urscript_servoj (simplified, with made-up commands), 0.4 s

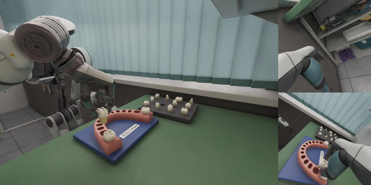R joints 88 69 -62 90 110 -78 -41, 670 -426 1237, 0 0 -100, 47 88 0, 16, tips 22 33 153, 23 83 155, 9 56 78. L joints -17 3 -12 141 -10 -77 11, 354 126 846, 0 0 -100, -100 0 0, 119, tips 21 14 152, 30 -130 154, 6 -130 154. Torso joints 552. Base. Camera 933 -763 1423, -33 89 -30, 94 34 -4
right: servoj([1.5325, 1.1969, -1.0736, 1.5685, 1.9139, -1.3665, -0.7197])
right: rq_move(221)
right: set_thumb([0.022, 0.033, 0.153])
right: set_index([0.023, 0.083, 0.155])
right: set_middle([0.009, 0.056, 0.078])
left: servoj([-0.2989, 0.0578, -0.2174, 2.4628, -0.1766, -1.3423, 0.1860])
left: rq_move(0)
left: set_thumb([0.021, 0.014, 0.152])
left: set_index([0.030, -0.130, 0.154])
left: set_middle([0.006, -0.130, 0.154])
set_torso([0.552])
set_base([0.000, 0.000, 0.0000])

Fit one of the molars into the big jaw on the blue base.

right: servoj([1.4917, 1.2072, -1.0702, 1.5630, 1.9341, -1.3405, -0.7668])
right: rq_move(253)
right: set_thumb([0.023, 0.049, 0.149])
right: set_index([0.025, 0.066, 0.151])
left: servoj([-0.2983, 0.0570, -0.2186, 2.4624, -0.1782, -1.3431, 0.1860])
set_base([0.000, 0.000, -0.0003])
